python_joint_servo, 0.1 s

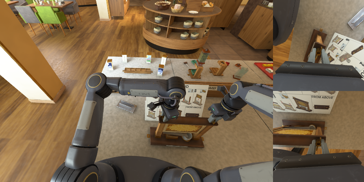R joints 8 3 -13 112 -21 59 161, 346 -373 1058, 1 0 -100, 14 -99 0, 18. L joints -10 72 78 91 110 -98 -157, 345 -124 1057, 0 0 -100, 96 29 0, 18. Torso joints 572. Base. Camera 51 3 1584, 66 4 -75, 6 -100 0
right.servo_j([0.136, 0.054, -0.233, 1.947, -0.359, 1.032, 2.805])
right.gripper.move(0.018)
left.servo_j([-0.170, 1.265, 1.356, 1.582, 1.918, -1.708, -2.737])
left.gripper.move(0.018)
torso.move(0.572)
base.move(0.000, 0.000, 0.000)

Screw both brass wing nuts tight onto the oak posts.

right.servo_j([0.140, 0.057, -0.234, 1.945, -0.347, 1.033, 2.768])
right.gripper.move(0.057)
left.servo_j([-0.171, 1.263, 1.352, 1.581, 1.921, -1.705, -2.713])
left.gripper.move(0.057)
